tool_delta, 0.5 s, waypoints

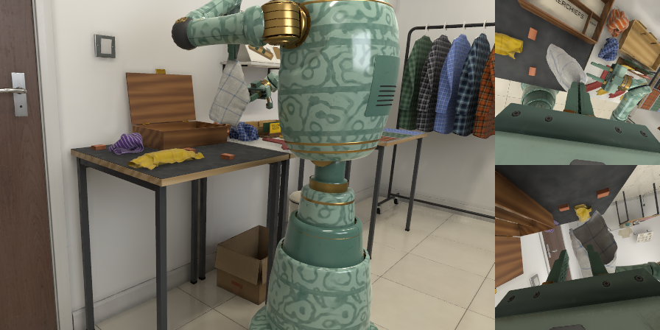R -13 92 1635, -62 38 -69, 74 1 -67, 36. L -61 -78 1526, 4 94 34, 52 -30 80, 2. Base. Camera 1094, 1 22 98, 100 -4 0

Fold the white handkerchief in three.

R506497530513491505500 L502504486500500500501 B500500500
